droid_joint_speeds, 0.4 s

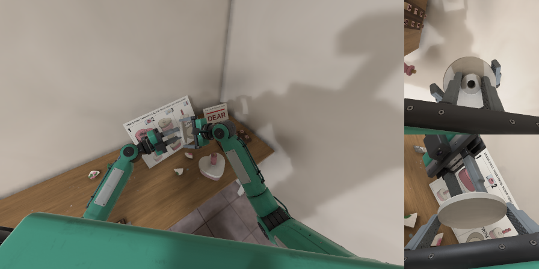R joints 27 -1 -34 103 45 -69 95, 567 147 297, 28 83 -48, 62 22 75, 110. L joints -1 25 -4 114 98 -41 -141, 558 176 301, 60 -80 5, 15 17 97, 33. Torso joints 812. Base. Camera 133 12 781, 67 8 -74, 12 -99 0

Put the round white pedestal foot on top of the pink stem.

[0.00, 0.00, 0.00, -0.01, 0.00, 0.00, 0.00, 0.22, 0.00, 0.00, 0.00, 0.00, 0.00, 0.00, 0.00, 0.79, 0.000, 0.000, 0.000, 0.000]
